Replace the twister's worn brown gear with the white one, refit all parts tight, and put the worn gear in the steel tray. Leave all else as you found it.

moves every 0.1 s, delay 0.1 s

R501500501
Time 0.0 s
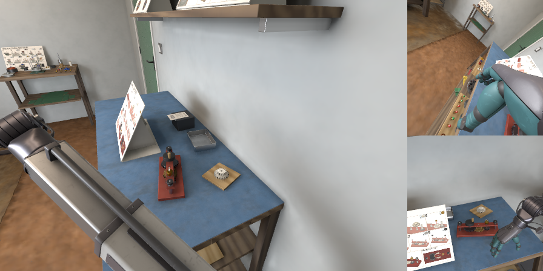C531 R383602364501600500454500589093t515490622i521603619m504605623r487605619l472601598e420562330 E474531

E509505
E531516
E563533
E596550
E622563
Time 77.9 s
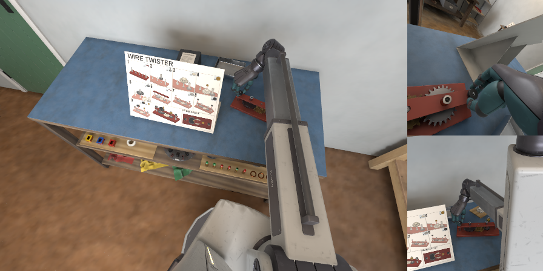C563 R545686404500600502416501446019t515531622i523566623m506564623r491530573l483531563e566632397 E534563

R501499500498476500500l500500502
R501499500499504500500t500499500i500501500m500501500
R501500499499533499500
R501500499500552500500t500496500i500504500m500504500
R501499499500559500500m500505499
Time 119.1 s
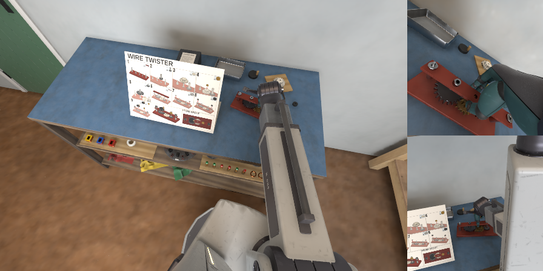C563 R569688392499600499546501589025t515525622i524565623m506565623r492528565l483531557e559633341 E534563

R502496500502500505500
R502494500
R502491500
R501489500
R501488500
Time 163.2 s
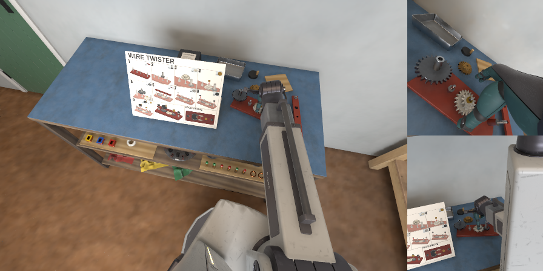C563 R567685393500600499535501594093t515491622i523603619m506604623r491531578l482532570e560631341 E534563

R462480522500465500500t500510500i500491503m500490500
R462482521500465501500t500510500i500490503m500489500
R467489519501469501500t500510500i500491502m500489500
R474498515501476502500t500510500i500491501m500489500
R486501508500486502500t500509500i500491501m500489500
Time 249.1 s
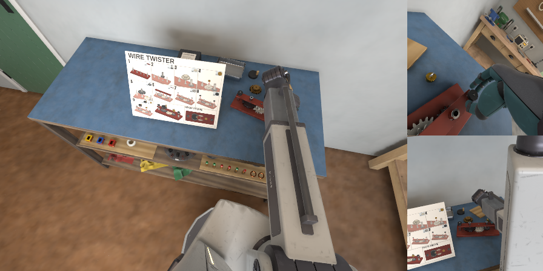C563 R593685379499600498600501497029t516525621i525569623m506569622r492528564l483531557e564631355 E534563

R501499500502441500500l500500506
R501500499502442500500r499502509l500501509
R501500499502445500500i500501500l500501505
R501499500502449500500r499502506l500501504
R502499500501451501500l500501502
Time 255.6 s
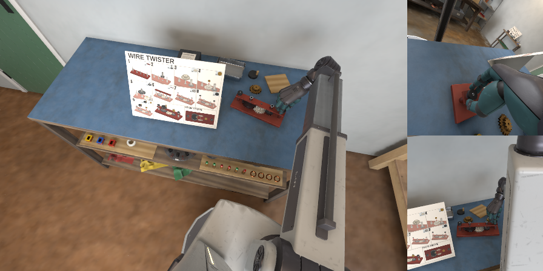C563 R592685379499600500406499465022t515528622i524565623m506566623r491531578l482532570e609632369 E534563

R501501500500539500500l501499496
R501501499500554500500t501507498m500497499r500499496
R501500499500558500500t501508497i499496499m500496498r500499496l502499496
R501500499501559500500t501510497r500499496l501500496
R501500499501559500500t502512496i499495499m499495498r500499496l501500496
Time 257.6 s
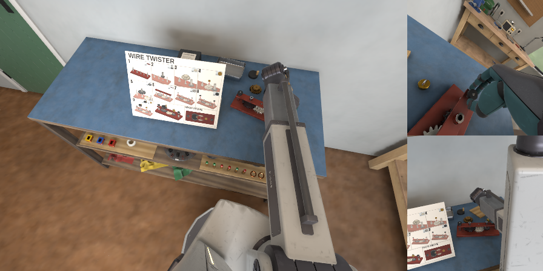C563 R593686379499600501589501454018t514530622i524564623m506563622r492529564l483531556e565631360 E534563

R501499501498539500500t501500500r499500500
R502500500498514501500t501499500i500501500m500501500r500500499
R501500500499483501500i500501500r500500499
R501500500500458500500t501498500i500503500m500502500
R501500499500445500500t500497500i500503500m500504500
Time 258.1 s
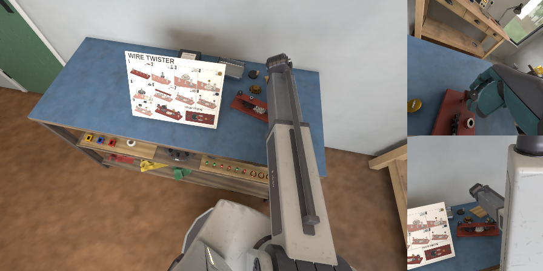C563 R593685379499600499575500434022t515528622i524566623m506566623r492529565l483531556e569631372 E534563

R501500499500441500500i500502500m500504499
R501500500501441500500m500502500
R500499500501440500500t500499500i500501500m500501500r500500503l499501504
R500499499501440500500r500499506l499500505
R501500499501441500500i500502500m500501500r499502509l499500509
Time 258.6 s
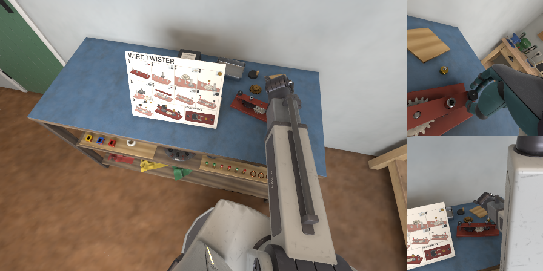C563 R593686379499600498593502537029t514525622i524569623m506570623r492529567l483531558e565631345 E534563

R502500500502445500500r499502507l500500510
R502499500502449500500r499503506l500501509
R502499500502450501500r500501503l500500504
R502499500501450501500r500501502l500501502
R502499500501450501500l500501502
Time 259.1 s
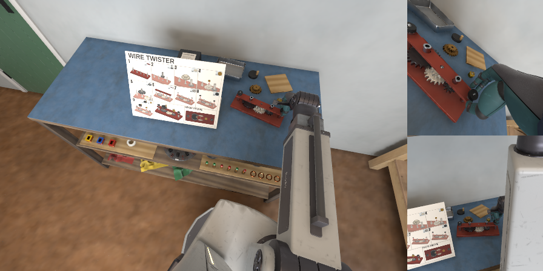C563 R592686379501600498520502598030t515525622i524570623m506570623r491531577l482531569e582631329 E534563

R502500501501447501500
R502500501501443502500
R502499501501441502500
R502499501501441502500t500502500m500499500
R502499501500440501500t500505500i500497500m500496500
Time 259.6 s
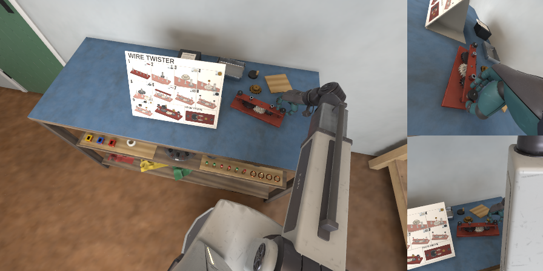C563 R592686379501600500425501566030t515525622i524570623m506570623r491532578l482532570e603631339 E534563

R502499500499445501500i500493500
R501499500499466501500t500505500i500492500m500495500
R501500501t500504500i500496500m500495500
R501500500499498501500t500499500i499501500
Rt500504499i499498500m500499500
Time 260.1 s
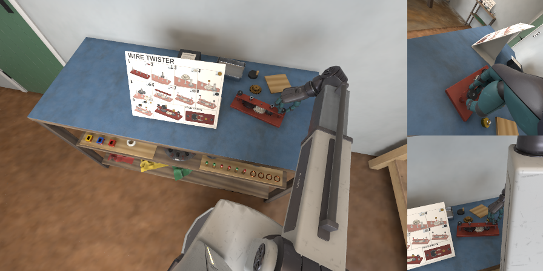C563 R593685379500600500400500509021t515529623i524565623m506565623r491532578l482532570e611631358 E534563

R501500500500504500500t501510497i499494499m500497498r500499497l501500498
R501500500500524500500i499495499r500499496l502499496
R501500500500546500500t501510497i499495499m500496498r500499496
R501500500500556500500t501511497i499494499r500499496l502499496
R501500500500558500500t502513496i499493499m500496499r500499496l501499496
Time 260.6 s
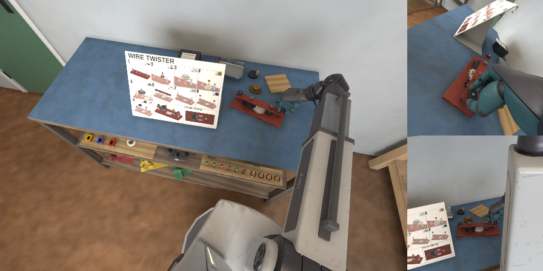C563 R592686379500600499415501553019t515530622i524564623m506564622r492531575l483531566e609631348 E534563

R501500500501559500500t502514495m500495498r500499496l501499496
R501500500501558499500t503515495i499493498r500499496l501499496
R501500500501555499500r500499496l501500497
R500500501501551499500i498492498r500499496
R500500501500549499500r500499496l500501498
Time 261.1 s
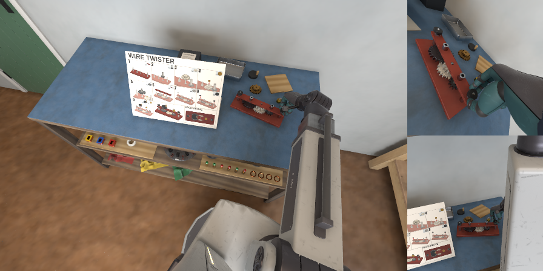C563 R593686379499600498506502600018t515531622i524564623m506564622r492529570l484530560e590631329 E534563

R501500501500549499500
R501500501500550498500r500500496l500501498
R501500501499553498500
R501500501499558499500
R502500501499559499500r500500497
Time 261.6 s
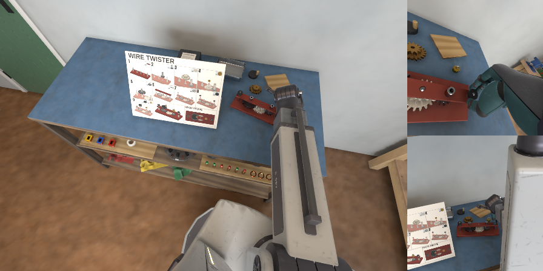C563 R593686379499600499585502552018t514531622i524564623m506564622r492529566l483531557e570631335 E534563

R502500501499560499500
R502499501499559499500
R502499501498558499500t502510497i499495499m500497499r500500499
R502500501498559500500t501502499i500499500m500499500r499500500
R502499500498552500500t501500500i500501500m500501500r500500501
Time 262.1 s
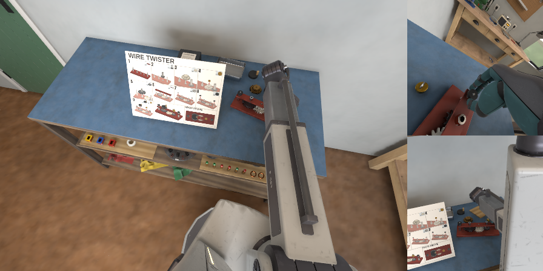C563 R593686379500600500585501447019t514531622i524564623m506564622r492529565l483531556e565631363 E534563

R502499500498530500500t500499500i500501500
R501499500499502501500t501500500m500501500
R501500500499472501500t501500500i500502500m500501500r500500499
R501500500500451500500t501497500i500504500m500504500
R500500499500443500500t500496500i500504500m500504500
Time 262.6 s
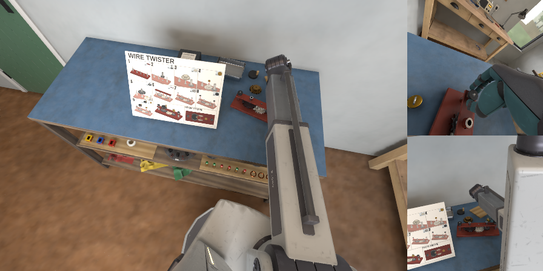C563 R593686379499600499580500440023t515528622i524566623m506566622r492529566l483531557e568631371 E534563

R501500499500441500500t500496499i500503500
R501499500501441500500t500498500i500502500r500500503l500500505
R501499500501440500500r499501506l499500505
R501500499501441500500l499501510
R501500499502443500500l499501506
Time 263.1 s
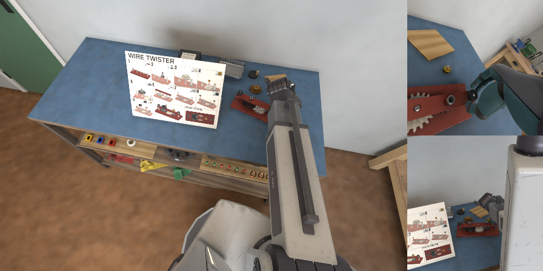C563 R593686379499600497590502544031t515524622i524570623m506570622r492529570l483531561e566631343 E534563

R501499500502446500500m500501501r500501503
R502499500502449500500r500501503l500501502
R502499500501450501500r500501503l500501502
R503499500501451501500r500501503l500501502
R502500501501450502500r500501503l500500502
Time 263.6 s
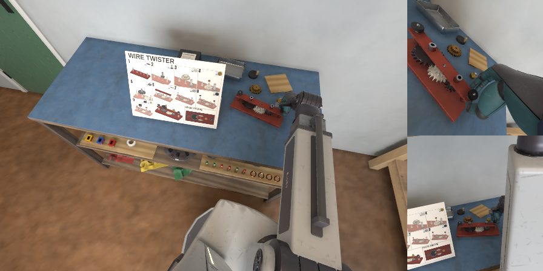C563 R592686379501600498512502599032t515524622i524570623m506571623r492531575l482532567e583631329 E534563

R502500501501445502500l501500504
R502499501501442502500
R502499501501441502500l500500501
R502499501500441501500l500500501
R502499501500441501500
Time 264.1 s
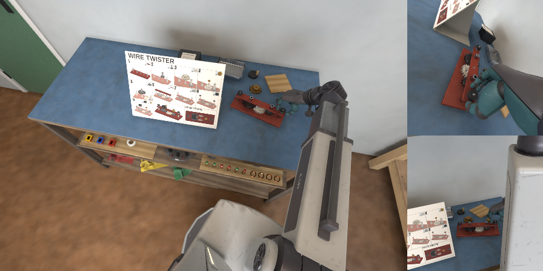C563 R592686379501600500420501560032t515524622i524570623m506571623r492532578l482532570e605631340 E534563

R501499501499440501500t500504500i500496500m500496500
R501499501499440501500t500506500i500495500m500494500
R501499501499452501500i500494500m500494500
R501499500498476501500t500505500i500494500m500494500
R501500500t500500499i500494499m500494499
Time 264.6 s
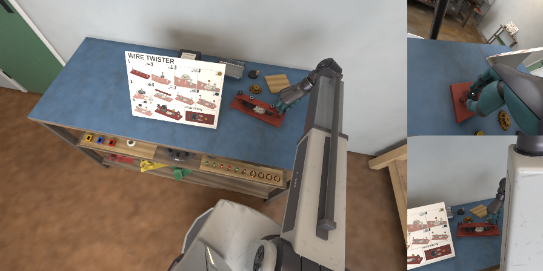C563 R592686379500600501405500468022t515529622i524565623m506565623r492532578l482532570e610632367 E534563

Rt500503499i500498500m500498499
Rt501509497i499496499m500496498r500499498l501500499
R502500500500511500500t501515495i499493498m500494497r500499496l501499496
R502500500500534500500t501517495i499492498m500492497l502499496
R501500500500551500500t501515495r500499496l502499496
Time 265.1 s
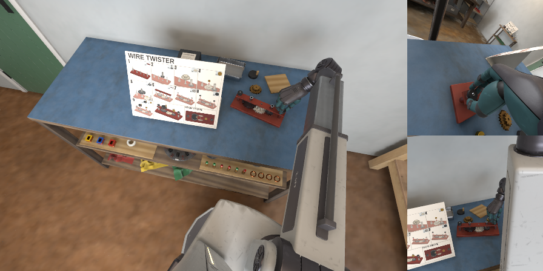C563 R593686379500600500402500479018t515530621i524564623m506563623r492531576l482532568e610632368 E534563

R501499499500557500500r500499496l502500496
R501499499501559500500t502514495i498492498r500499496l501499496
R501500500501559500500t503514495r500499496l501499496
R501500500501559500500r500499496l500499496
R501500500501560499500
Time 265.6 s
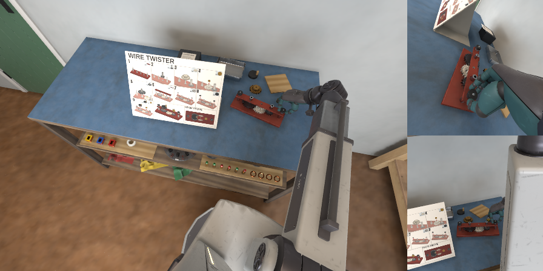C563 R593686379500600498435501576018t514530622i524563623m507563623r492529571l484530561e606631341 E534563

R501500500501557499500r500499496
R501499500501553499500r500499496l500501498
R501499500500550499500
R501500500500548499500t504515496r500500496
R501500500500549499500
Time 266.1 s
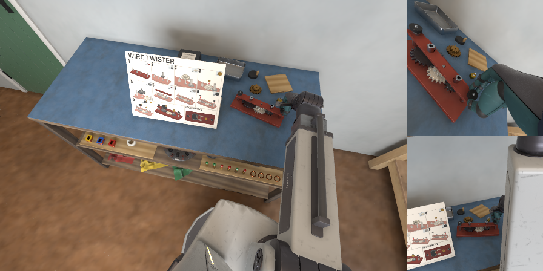C563 R593686379499600498531502595018t513531621i524563623m507564623r492528566l483531557e584631328 E534563

R501500500500552499500
R501500500499556498500t507514495m499490496r500501497
R502499500499559498500
R501499501499559499500t510514495m499491496l501500500
R500499502499559499500t513515495i498492498
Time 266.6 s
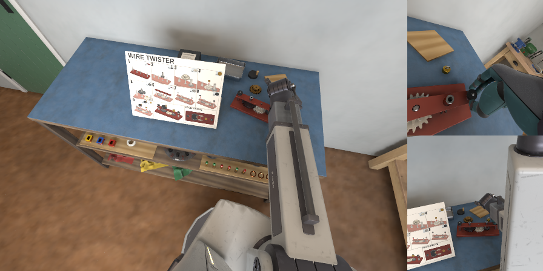C563 R593686379499600500597501523016t509531621i524563623m506561622r492529564l483531557e566631342 E534563

R500499503499559499500m500496498
R501500502498559500500
R501500502498559500500
R502499501498544500500
R502499501498521501500m499492497l500500501
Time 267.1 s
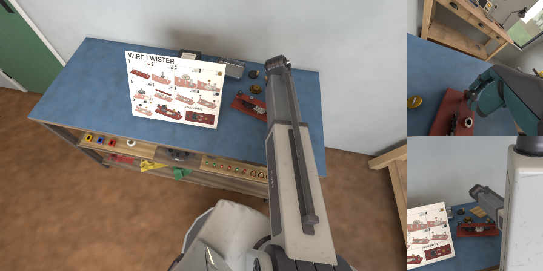C563 R593686379500600500567500426018t514530622i524563623m506564623r492529564l483531556e568631370 E534563

hold
hold
Rt503514496i498494499
R499499498t501506498i499497499m500495498r500500499
R499500498500496500500t499500500i500500499m501500500r500500501l501500500
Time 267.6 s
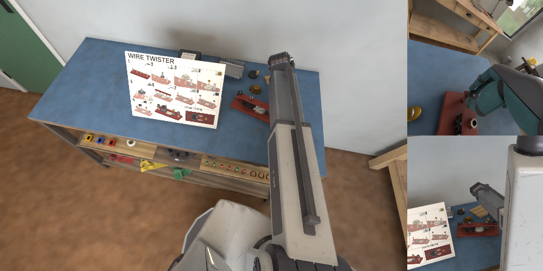C563 R593686379500600499559500420017t518531622i524562623m506564623r492529564l483531557e571632375 E534563

R499500498500476500500t500499500i500501500m500501500r500500501l501500500
R499500498500454501500m500501500r500500499l500500499
R499500499500443500500t499500500i500501500m500501500r500500499l499500500
R500500499500441500500t499499500i500501500m500502500l500500501
R500500499501440500500t499496500i500503500m500505500l500500501
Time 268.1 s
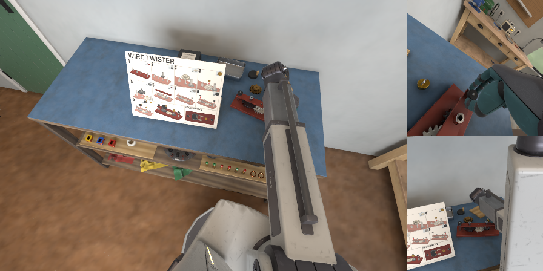C563 R593686379499600498597500475022t519529622i524565623m506566623r493529564l482531556e565631362 E534563

R501499500501441500500t499495500i500503500
R501499500501441500500t500497500
R500499499501442500500t497503500i499499500m500497500r499502514l500502514
R501499499502445500500t497506500i499496500m500495500
R502499500502449500500t498506500m500495500
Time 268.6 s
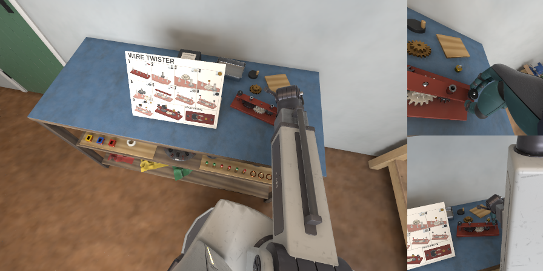C563 R592686379500600497567502574027t516526622i524567623m506569623r492529571l482531564e571631335 E534563

R502499500502464500500t499505500i500499500m501500500r499501503
R502499500502483501500t500502500i500501500
R501500500501495501500t500506498i500497500m500496499r500500499
Rt500511496i499493499m499493498r500499496l501499497
R502500500500513500500t501515494i499491498m499491497
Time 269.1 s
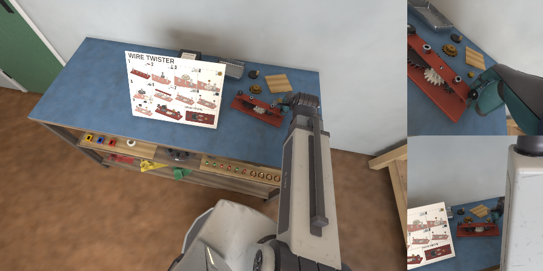C563 R592686379500600499530501595020t516531622i524566623m506566623r491531578l482532570e581631328 E534563

R502500500500533500500r500499496l502499496
R501500500499546500500t500512496i499494499r500499496l502500496
R502499500499553500500t502510497r500499496l502500496
R502499500500557499500t505511497i498493499r500499496l501499496
R501499500500559499500t507513496i498492498m500491497r500499496l501499496
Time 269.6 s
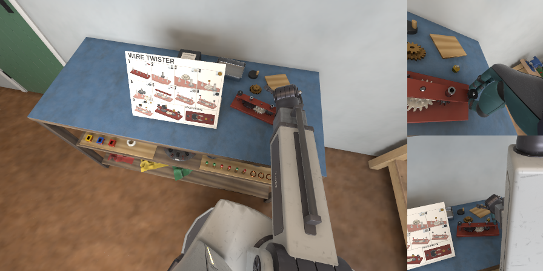C563 R593686379499600499586502551018t511532621i525565623m506565623r492530572l484531563e570631335 E534563

R500500501499559499500t509515495i498491498m500494498r500499496l500499496
R500500502498558500500t511515495m500496499r500499496
R500499503499558500500t512515495r500499496l500500498
R501500502499558501500t513515495r500500496l500501499
R501500502499551501500
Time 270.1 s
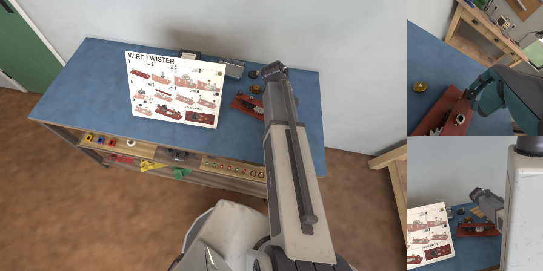C563 R592685378500600501585500447015t509533621i524564623m506562622r492528567l483530558e565631363 E534563

R502500502498530501500
Rt514515495i497490497m500496498r500500497l501500500
hold
hold
R503500502t509509497i499493498m500498499r500500499
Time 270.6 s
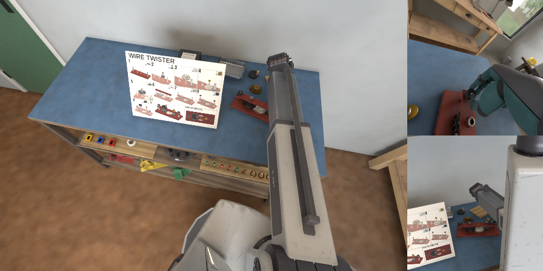C563 R592685378500600499560499420015t509533621i524564623m506561622r492528565l483531557e571632375 E534563

R504500502500496501500t502502500i500498500m500500501r500501500l500500501
R504500502500476501500t500499500i501500500m500501500r500500501
R503500502501454501500i500501500m500501500
R502501502501444501500t502500500i500501500m500501500
R501501500500441500500t508502501i500498500m500501501r499503512l499502514
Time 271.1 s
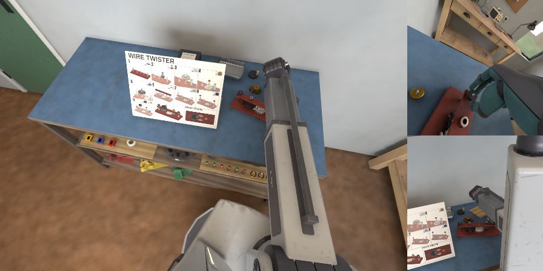C563 R593685379499600499589500454019t507530622i524565623m506563622r492528566l483531557e566631367 E534563

R501500500500441500500i500496500
R501500500501445500500t505503499i500495499
R501500500502466500500t501505499i499500500m501499500
R501500499501487500500t500511497i499498500m500496499r500500498l501500500
Rt499516495i499495499m500494497r500499496l501499496
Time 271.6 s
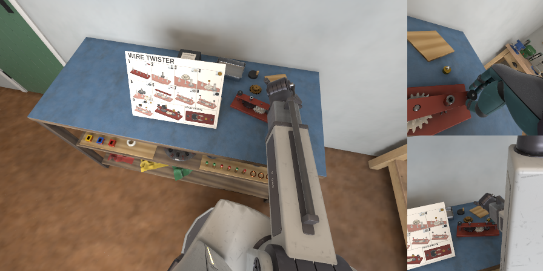C563 R593685379500600498593500537021t516529623i524564623m506564623r491531578l482532570e566631342 E534563

R501501500501504501500t499518494i499492498m500492497
R501501500501525501500r500499496l502499496
R501500500500547500500t499517494r500499496l502500496
R501500500499556500500m499492497r500499496l501500496
R501500500499557500500t505516495m499490496r500499496l501499496
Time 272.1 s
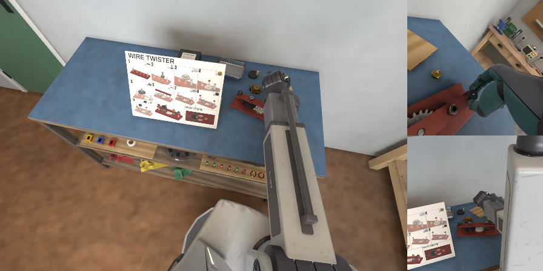C563 R593686379500600500600500492018t509531622i524563623m507565623r492530573l484531564e564631350 E534563

R501500500499559500500t508516495r500499496l500499496
R501500500499555501500t510516495r500499496l500500496
R501499501499534501500i498493499r500499496
Rt513514496i498492498r500499496l500501498
Rt515514496r500500496
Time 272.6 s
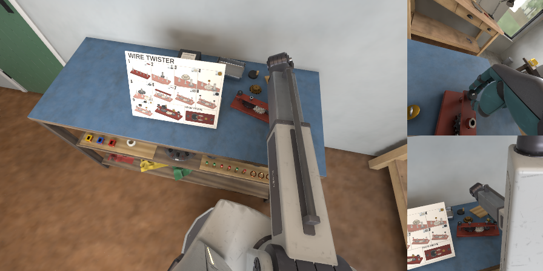C563 R592685379500600499560499420015t505534621i524563623m507563623r492528568l483531558e570632374 E534563

R502500501
Rt512510497i498493498m499495498
Rt503504500i499498500m500499500r500500501
Rt499500500i500501500m500501500
Rt500499500m501502500
Ri500501500
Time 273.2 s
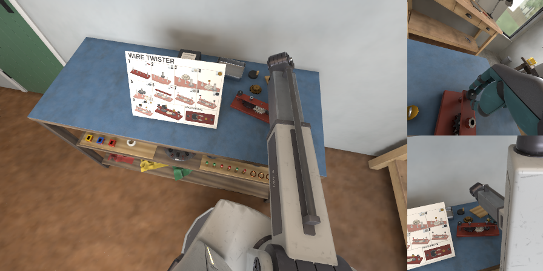C563 R592685379500600499559499419016t505533621i524565623m506563623r492528566l483531557e571632375 E534563

Rt501499500m500501500
Rt501497500i500503500m500503500
Rt505492500i500506500m500507500r500500503l500500502
Rt509489500i500507500m500510500l500499506
Rt508493500i500504499m500505500r499503506l500499508
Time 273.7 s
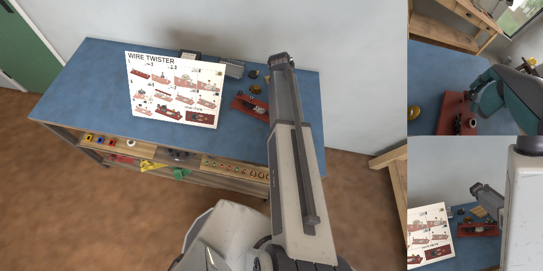C563 R593685379500600499559499420028t508527621i524569624m507569623r492528568l483531558e571632375 E534563

R501498500t505498500r500501504
R501488500t502501501r500501503l500500505
R501479500t501500501i499502500m500501500r500501503l499502505
R500484504500497500500t501496500i499505500m500504500r500501503l499502505
R497495511500491500500t501492500i500508500m500508500r500501503l500502504
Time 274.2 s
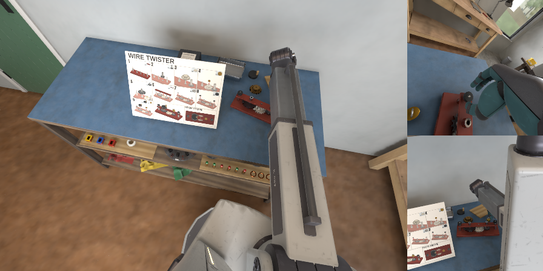C563 R593680379499600499560500420036t514522622i524573623m507573623r492531575l482531567e571627375 E534563

R492502526500479500500t500489500i500510500m500510500
R488505540500467500500t500488500i500511500m500511500
R487507546500462500500i500508500l500500501
R485508548501460500500
R485508547501461500500
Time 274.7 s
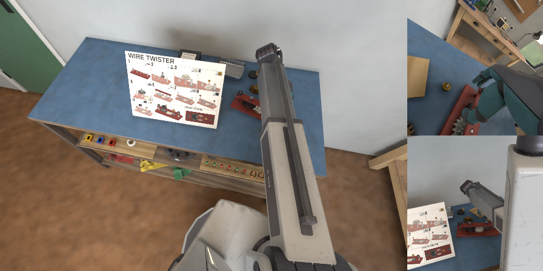C563 R587682397500600498592499460064t515508622i524587623m507587623r492531578l482532570e561628381 E534563

R486508547501460500500
R485509548501460501500
R485509548502460501500
R486508547502460500500
R486508547502461500500
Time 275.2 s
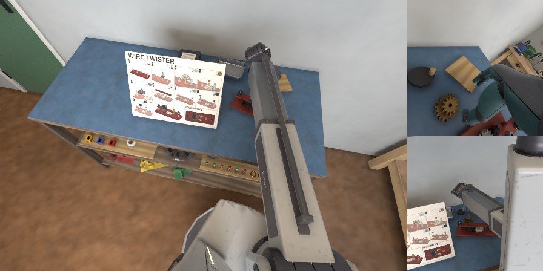C563 R578687423500600497594501533065t515507622i524588623m507588623r492531578l482532570e554632387 E534563

R486508547502461501500
R487508545502462501500
R489507539502467501500
R492505530502475501500
R496503517501486501500
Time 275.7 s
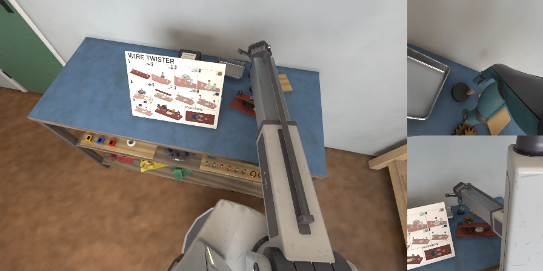C563 R570691446501600498554501584065t515507622i524588623m507588623r492531578l482532570e557636396 E534563

R499501505501495501500
hold
hold
hold
hold
R502507500
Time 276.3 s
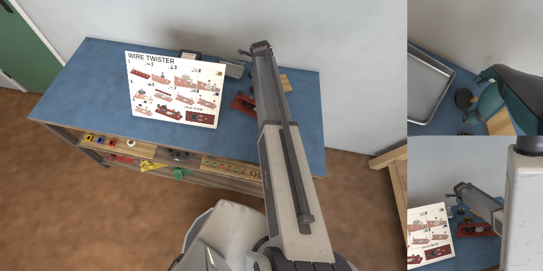C563 R569691449500600499546501589066t515507622i524588623m507588623r492531578l482532570e559637399 E534563

R502513501
R502515502
R502513501
R502512500
R501510500t500501500i500497500m500498500
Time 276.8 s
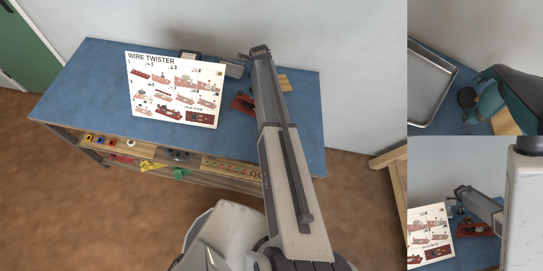C563 R569697450500600499546501589066t515507622i524588623m507588623r492531578l482532570e560642399 E534563

R501509500t500504500i500494500m500495500
R501508500
Rt500504500i500495500m500495500
Ri500494500m500495500
Rt500503500i500494500m500495500
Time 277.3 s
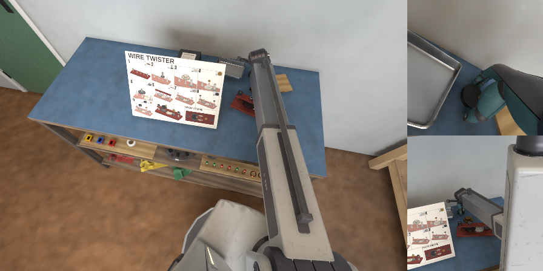C563 R569702450500600499546501589057t515511622i524582623m507583623r492531578l482532570e560646399 E534563

Rt500503500i500495500m500495500
Rt500504500i500495500m500495500
Rt500499500i500501500m500495500
Rt500505500i500498500m500498500
Rt501512499i499495500m499496499r500499497l501500498
